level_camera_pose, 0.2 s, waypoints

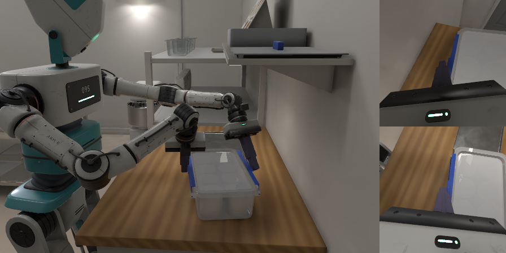R -23 460 1018, -4 87 50, 100 1 6, 0. L 223 449 1000, 26 78 -57, -92 1 -40, 0. Base. Camera 559, 0 29 96, 100 1 0
R494615504496587550600501506000 L556612500526578443408501460000 B500500500

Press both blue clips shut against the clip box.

R492613503498586550600500504000 L559612502524579443408500461000
